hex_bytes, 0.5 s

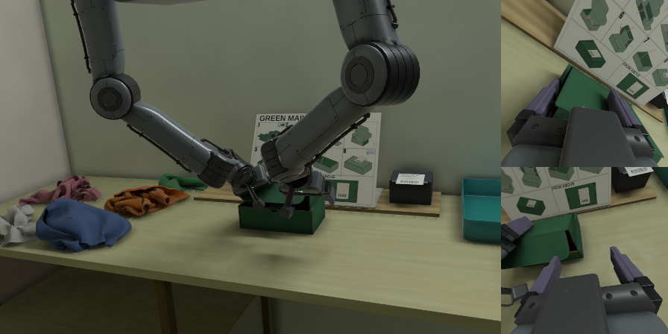R 127 397 1134, 30 63 72, 92 0 -38, 94. L 2 421 1308, 32 52 79, 93 -34 -15, 94. Base. Camera 525, -2 26 97, 100 8 0

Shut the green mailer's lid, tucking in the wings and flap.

82E6C28077F67E481A00080080080080080080000E800800800
